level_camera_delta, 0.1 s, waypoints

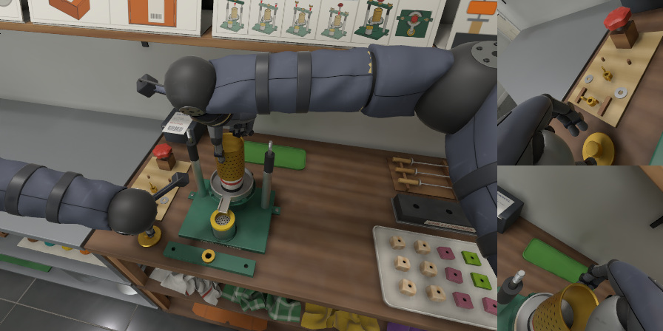R -42 350 389, 2 100 -1, 38 0 93, 60, tips 15 9 125, 24 84 125, 7 84 125, -10 42 56, -22 42 51. L -251 516 285, -1 100 0, 74 1 -67, 36, tips 15 -21 124, 24 -72 125, 6 -73 125, -10 -40 66, -21 -39 60. Base. Camera 572, 0 73 68, 100 0 0

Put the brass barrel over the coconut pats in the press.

R500504499500500500486t501523497i499489499m500488498r500500500l501499501 L501499500500500500499t500500500i500501500m500500499r500500499l500500501 B500500501
